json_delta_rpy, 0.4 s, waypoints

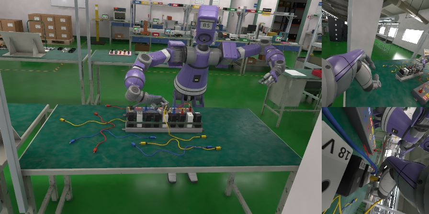R 545 -294 124, 52 73 -46, -81 58 1, 9, tips 17 30 107, 18 64 107, 7 43 74, -10 40 66. L 408 305 264, 4 -77 -64, -98 10 -18, 8, tips 18 -30 107, 18 -64 108, 6 -43 74, -10 -40 66. Base. Camera 1753 -503 692, -91 13 -40, 11 99 7

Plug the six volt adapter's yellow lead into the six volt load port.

{"right": {"position": {"x": -15.5, "y": -20.4, "z": 33.6}, "thumb": {"thumb_x": -0.1, "thumb_y": -0.1, "thumb_z": 0.0}, "index": {"index_x": 0.1, "index_y": -0.8, "index_z": 0.9}, "middle": {"middle_x": 0.0, "middle_y": 0.2, "middle_z": 0.3}, "ring": {"ring_x": 0.0, "ring_y": -0.5, "ring_z": 0.0}}, "left": {"thumb": {"thumb_x": 0.2, "thumb_y": 0.9, "thumb_z": -0.2}, "index": {"index_x": -0.2, "index_y": -0.6, "index_z": -0.1}, "middle": {"middle_x": -0.1, "middle_y": -0.1, "middle_z": 0.8}, "ring": {"ring_x": 0.0, "ring_y": 0.3, "ring_z": 0.5}}, "base": {"forward": 0.2, "left": -0.2, "turn_left": 0.0}}
